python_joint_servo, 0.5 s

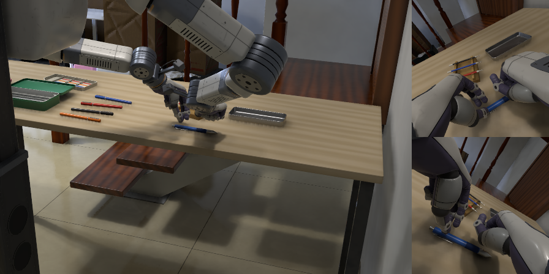R joints 22 55 -64 98 -20 -35 100, 528 -279 24, 32 13 -94, 95 -9 31, 0, tips 42 82 86, 20 43 64, 5 40 64, -10 38 59, -21 38 54. L joints 46 -6 -83 63 14 -52 81, 528 -206 40, -4 -29 -95, -99 14 0, 7, tips 15 -36 124, 24 -57 125, 6 -58 125, -10 -40 66, -21 -39 60. Torso joints 779. Base. Camera -861 -676 603, 88 25 -39, 29 -96 4
right.servo_j([0.377, 0.964, -1.120, 1.707, -0.345, -0.618, 1.738])
right.gripper.move(0.000)
right.move_thumb(0.042, 0.082, 0.086)
right.move_index(0.020, 0.043, 0.064)
right.move_middle(0.005, 0.040, 0.064)
right.move_ring(-0.010, 0.038, 0.059)
right.move_little(-0.021, 0.038, 0.054)
left.servo_j([0.811, -0.105, -1.452, 1.098, 0.246, -0.907, 1.421])
left.gripper.move(0.007)
left.move_thumb(0.015, -0.036, 0.124)
left.move_index(0.024, -0.057, 0.125)
left.move_middle(0.006, -0.058, 0.125)
left.move_ring(-0.010, -0.040, 0.066)
left.move_little(-0.021, -0.039, 0.060)
torso.move(0.779)
base.move(0.000, 0.000, 0.000)

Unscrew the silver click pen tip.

right.servo_j([0.378, 0.964, -1.121, 1.707, -0.339, -0.619, 1.737])
right.move_thumb(0.042, 0.084, 0.085)
right.move_index(0.021, 0.042, 0.064)
left.servo_j([0.826, -0.097, -1.476, 1.098, 0.272, -0.884, 1.413])
left.gripper.move(0.000)
left.move_thumb(0.017, -0.052, 0.119)
left.move_index(0.022, -0.049, 0.122)
left.move_middle(0.006, -0.049, 0.122)
left.move_ring(-0.010, -0.040, 0.062)
left.move_little(-0.021, -0.039, 0.056)
